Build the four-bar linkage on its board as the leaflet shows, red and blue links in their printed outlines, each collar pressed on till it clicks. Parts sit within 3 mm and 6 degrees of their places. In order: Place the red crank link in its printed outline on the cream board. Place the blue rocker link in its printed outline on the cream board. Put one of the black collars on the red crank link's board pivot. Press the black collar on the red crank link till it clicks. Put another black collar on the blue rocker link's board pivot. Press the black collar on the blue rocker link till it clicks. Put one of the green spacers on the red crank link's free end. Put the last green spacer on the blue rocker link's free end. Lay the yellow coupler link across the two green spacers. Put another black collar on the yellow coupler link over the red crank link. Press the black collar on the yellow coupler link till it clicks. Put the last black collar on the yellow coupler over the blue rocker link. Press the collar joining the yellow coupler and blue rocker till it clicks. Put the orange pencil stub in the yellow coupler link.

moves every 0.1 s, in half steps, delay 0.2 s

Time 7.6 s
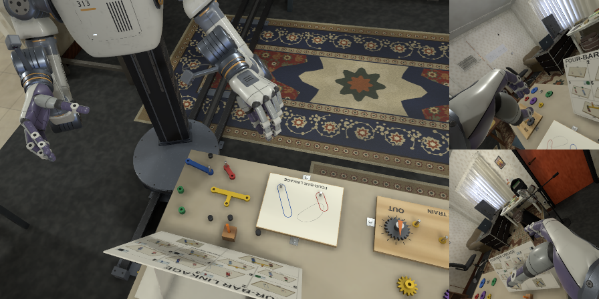C555 R402631357585521452450507414096t515488623i521606624m504606625r487607622l472604602e349695426 L505653362529586458459551575027t515474624i524432625m506433625r490460566l478461559e504687448

L446618518551580480500
L452610530545576488500
L455602539542572493500e540476541
L459592547536570498500e538474540
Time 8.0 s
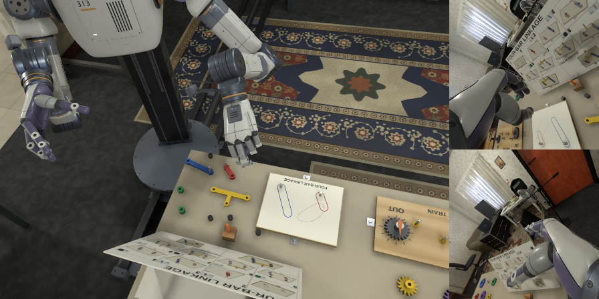C555 R402631357585521452450507414096t515488623i521606624m504606625r487607622l472604602e349695426 L493677364527594477515519597027t515474624i524432625m506433625r490460566l478461559e512684457

L466580552529564504500e535474537
L470568552526558509500e530476534
L474558553522552511500e528474530
L480548549518544513500e525476527
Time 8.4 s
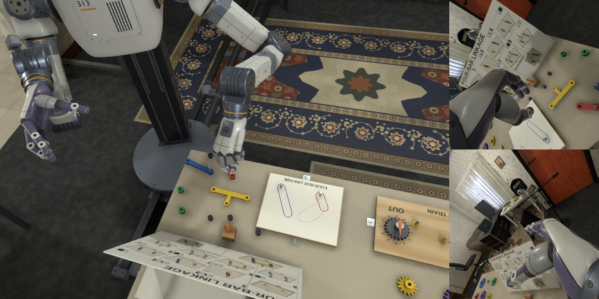C555 R402631357585521452450507414096t515488623i521606624m504606625r487607622l472604602e349695427 L485695374521597490558496581027t515474624i524432625m506433625r490460566l478461559e520679465

L482540546514538515500e523478523
L485530541511532515500e519480521
L488524533508526516500e516482516
L493518527506520512500e512484514
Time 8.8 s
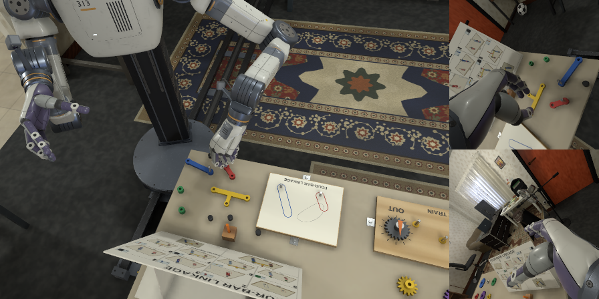C555 R402631357585521452450507414096t515488623i521606624m504606625r487607622l472604602e349695427 L481705384510599496580494559027t515474624i524432625m506433625r490460566l478461559e525674471

L494514523505516511500e509488511
L497508515503510507500e507490507
L497504508501506506500e505494503
L499502504
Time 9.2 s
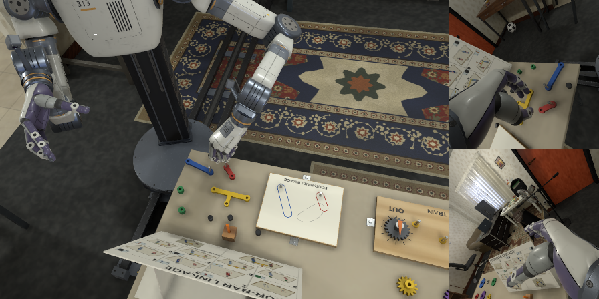C555 R402631357585521452450507414096t515488623i521606624m504606625r487607622l472604602e349695426 L479708389501600499588499548027t515474624i524432625m506433625r490460566l478461559e528671474

hold
L500500500
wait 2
L501514498
L503532500
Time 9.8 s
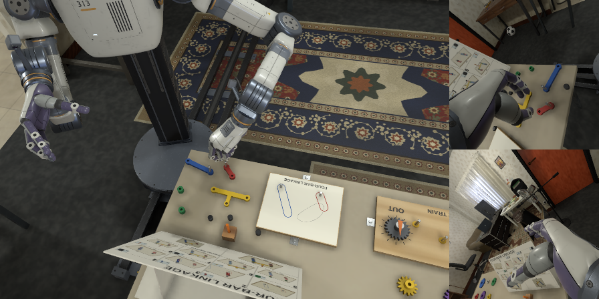C555 R402631357585521452450507414096t515488623i521606624m504606625r487607622l472604602e349695426 L478709390500600500589500546027t515474624i524432625m506433625r490460566l478461559e528670474

L503554500
L503568500501500498500
L501580498
L501582498500500500500
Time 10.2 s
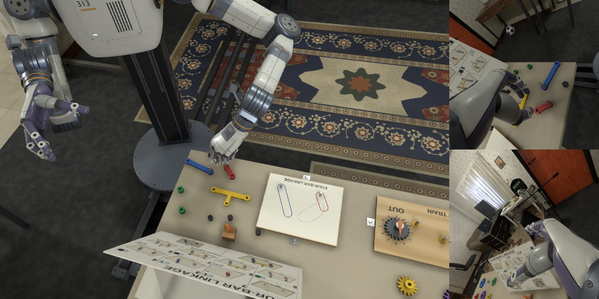C555 R402631357585521452450507414096t515488623i521606624m504606625r487607622l472604602e349695426 L479715390500600500589500546027t515474624i524432625m506433625r490460566l478461559e527672475

L499574502
L500556500
L500540500
L500528500
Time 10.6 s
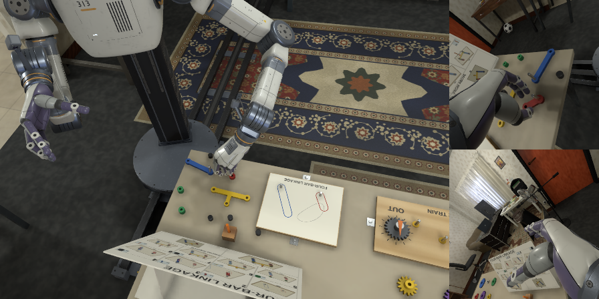C555 R402631357585521452450507414096t515488623i521606624m504606625r487607622l472604602e349695426 L479731390500600501589500546027t515474624i524432625m506433625r490460566l478461559e523678476

L500514500
Lm500499500
hold
hold
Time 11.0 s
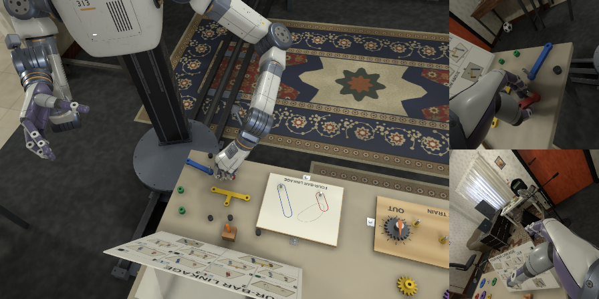C555 R401631358585521452450507414096t515488623i521606624m504606625r487607622l472604602e349695426 L479735390500600500589500546027t515475624i524433625m506433625r490460566l478461559e521680476

Lt500499501
L502510501t500489500i500510500m500510500
L502504501
L502502501t501492498i499503499m500503499
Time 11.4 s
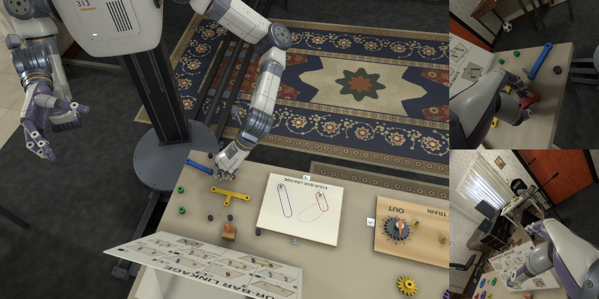C555 R402631358585521452450507414096t515488623i521606624m504606625r487607622l472604602e349696427 L479735389500600500589500546027t515475624i524433625m506432625r490460566l478461559e522680476

Lt502478493i498508497m500507496r500500498l501500498
Lt503470488i498513495m499512494r500500497
Lt503472489i498516495m499515494l501500497
L502492501500498500500i498516494r500500497
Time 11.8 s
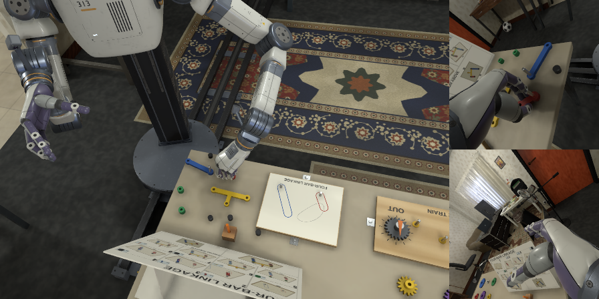C555 R402631357585521452450507414096t515488623i521606624m504606625r487607622l472604602e349696426 L479735390500600500589500546010t515465623i523440625m506440624r490460565l479461558e522679476

L504476498500496500500r500500497l501500498
L512466494500486500500t503472488r500500497l500500498
L523464489500474500500i497514494r500500497l500500498
L535472486500460500500
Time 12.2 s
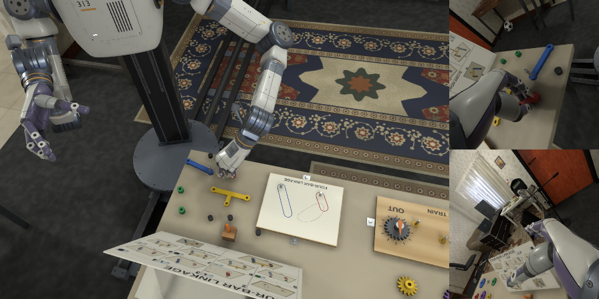C555 R402631357585521452450507414096t515488623i521606624m504606625r487607622l472604602e349695426 L480732389500600500588500548009t515466624i524442625m505442624r490460561l479461555e522679476

L544474480500450500500r500499497l500499498
L548480480500444500500
L550484479500444500500
L550488479500444500500r499499499l500499499e494506518
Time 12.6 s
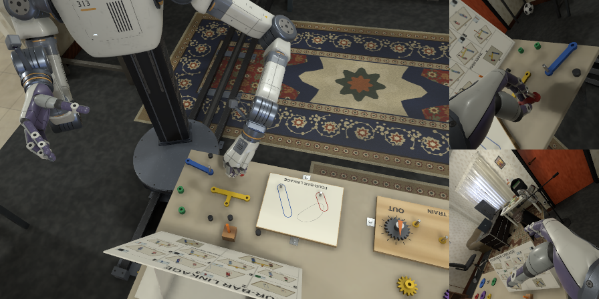C555 R402631357585521452450507414096t515488623i521606624m504606625r487607622l472604602e349695426 L487726386500600501570499572009t515466624i524442625m505442624r490459558l479460553e525676480

L550490479498442499500
L550492479498442499500
L550492479501442498500r500499499l500499499
L551492477501442498500
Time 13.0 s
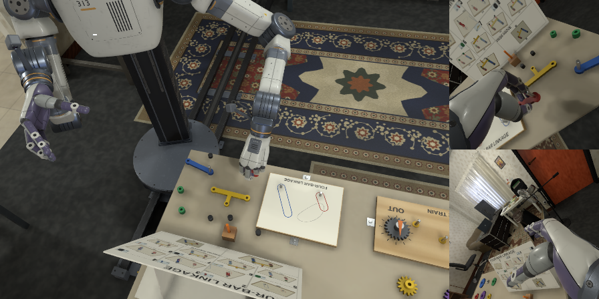C555 R402631357585521452450507414096t515488623i521606624m504606625r487607622l472604602e349695427 L497724382500600500536500593009t515466624i524442625m505442624r490458557l478459552e525676483

L549494476500442497500
L549496476498442499500
L550496479500442500500
L550498479501442498500
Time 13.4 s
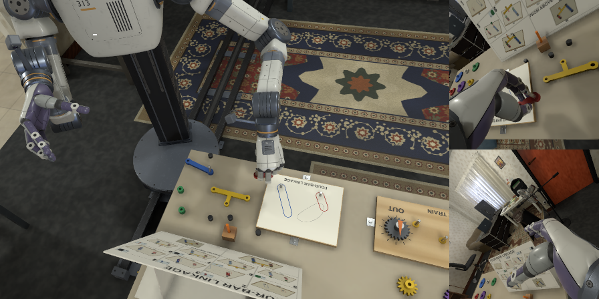C555 R402631357585521452450507414096t515488623i521606624m504606625r487607622l472604602e349695427 L508723377500600500495500600009t515466624i524442625m505442624r490458556l478458551e521680483

L548498478501442498500
L548498478501442498500
L551498477501442498500
L551498477501442498500
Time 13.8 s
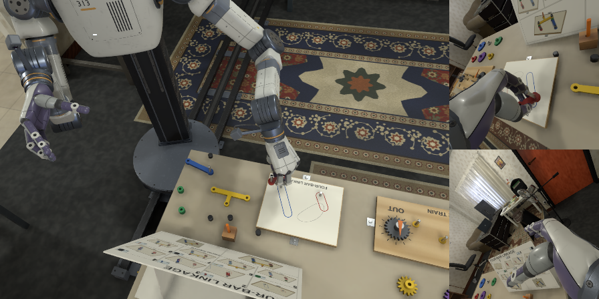C555 R402631357585521452450507414096t515488623i521606624m504606625r487607622l472604602e349695427 L518722373499600500456499590009t515466624i524442625m505442624r490458556l478458551e515686478

L550500479501442498500
L548500478501442498500
L548502478500442497500
L549502476500442497500
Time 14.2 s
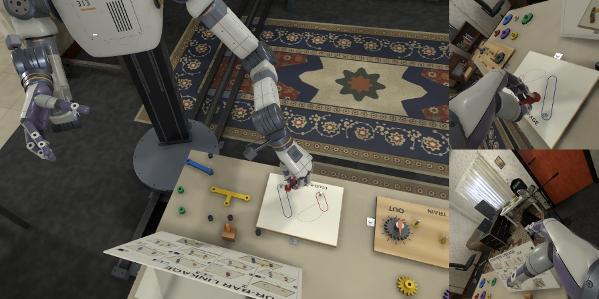C555 R402631357585521452450507414096t515488623i521606624m504606625r487607622l472604602e349695427 L528722368499600501423499564009t515466624i524442625m505442624r490458556l478458551e509690468

L548504478501442498500
L548504478500442500500
L548506478500444500500
L544506480501448498500
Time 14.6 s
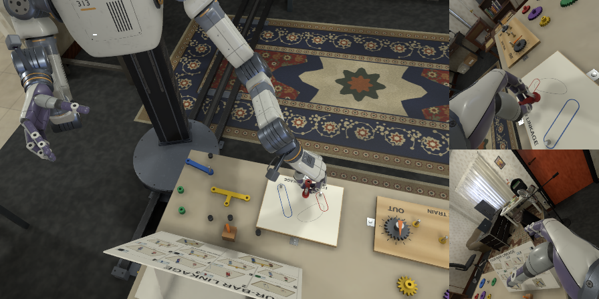C555 R402631357585521452450507414096t515488623i521606624m504606625r487607622l472604602e349695427 L538722364500600500404500528009t515466624i524442625m505442624r490458556l478458551e504690454

L539506484501456498500
L527510487501468498500
L517514493500480500500
L508514496500490500500
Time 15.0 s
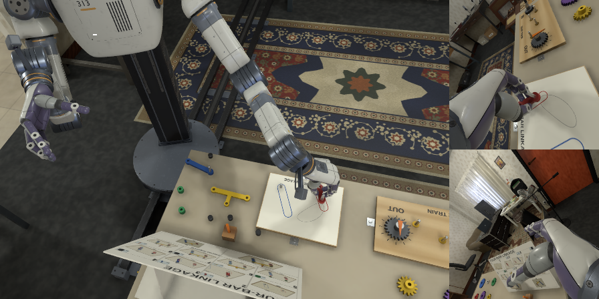C555 R402631357585521452450507414096t515488623i521606624m504606625r487607622l472604602e349695427 L547724360500600500400500494009t515466624i524442625m505442624r490458556l478458551e500684440

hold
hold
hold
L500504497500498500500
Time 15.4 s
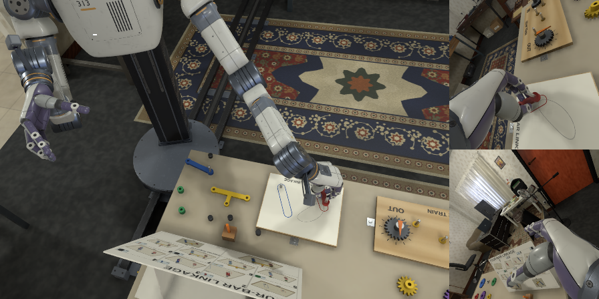C555 R402631357585521452450507414096t515488623i521606624m504606625r487607622l472604602e349695427 L549726359500600500401500487009t515466624i524442625m505442624r490458556l478458551e499682436

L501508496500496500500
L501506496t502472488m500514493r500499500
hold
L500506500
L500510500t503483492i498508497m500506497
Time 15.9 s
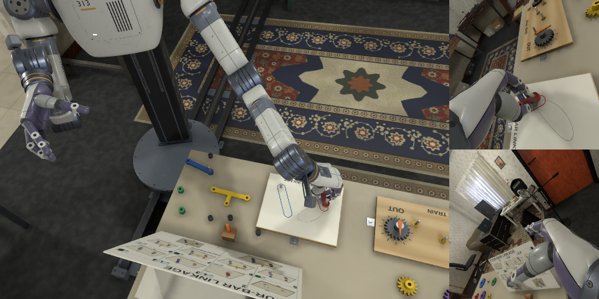C555 R402631357585521452450507414096t515488623i521606624m504606625r487607622l472604602e349695427 L549727359500600500401500486009t515466624i524442625m505442624r490458556l478458551e498681435

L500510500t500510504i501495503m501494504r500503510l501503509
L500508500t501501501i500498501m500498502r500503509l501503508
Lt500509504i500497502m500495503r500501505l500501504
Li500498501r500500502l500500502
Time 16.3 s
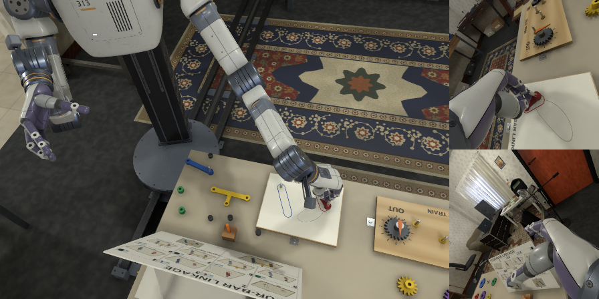C555 R402631357585521452450507414096t515488623i521606624m504606625r487607622l472604602e349695427 L549728359500600500401500486000t515454621i523446624m506448622r490458558l478459553e498681435

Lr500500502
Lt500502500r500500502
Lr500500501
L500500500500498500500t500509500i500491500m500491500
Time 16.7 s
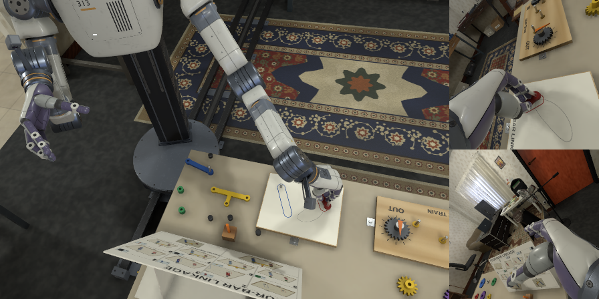C555 R402631357585521452450507414096t515488623i521606624m504606625r487607622l472604602e349695427 L549729359500600500401500486005t515463625i523443625m506443625r490460566l479461559e498682435

L502500501500492500500t500511500i500489500m500489500
L503500500500484500500
L503500500500480500500t500505500
L503500500500478500500
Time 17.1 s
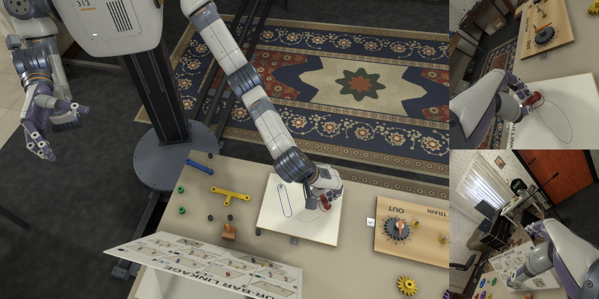C555 R402631357585521452450507414096t515488623i521606624m504606625r487607622l472604602e349695427 L549729359500600500402500482022t515471624i524434625m506434625r490460566l479461559e497681434

L504502501500480500500
L504502501500484500500
L502504501
L500508500500496500500
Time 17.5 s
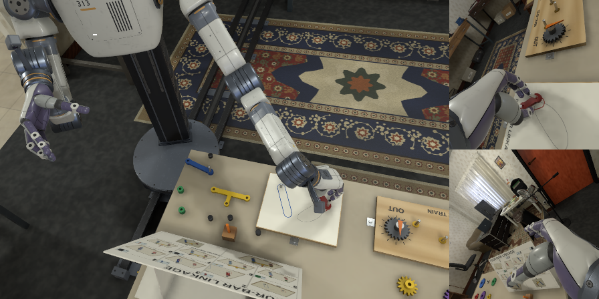C555 R402631357585521452450507414096t515488623i521606624m504606625r487607622l472604602e349695427 L550729359500600500405500468027t515474624i524432625m506432625r490460566l479461559e496678429

L500512500
L500512500
L500510500
L500508500
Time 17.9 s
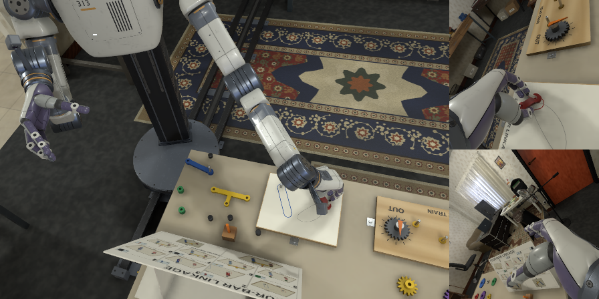C555 R402631357585521452450507414096t515488623i521606624m504606625r487607622l472604602e349695427 L550731359500600500406500465027t515474624i524432625m506432625r490460566l479461559e496677428

hold
hold
Lt500496500i500504500m500503500
Lt500493500i500507500m500506500
Lt501491498i500504499m500504499r500500499l500500499
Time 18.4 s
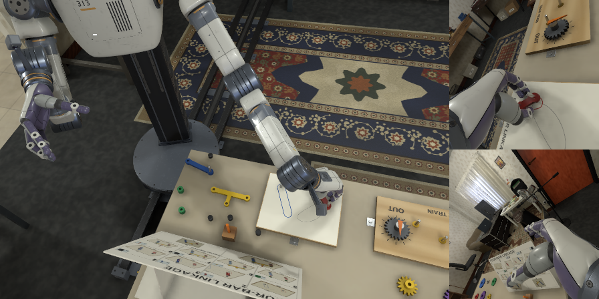C555 R402631357585521452450507414096t515488623i521606624m504606625r487607622l472604602e349695427 L550732359500600500406500465027t515474624i524432625m506432625r490460566l479461559e495677428

Lt501484495i499507498m500507497r500500497l501500497
Lt502480493i499509497m500509496
L500500500500502500500t501484495r500500497
L500500500500508500500m500506498r500500497l501500498
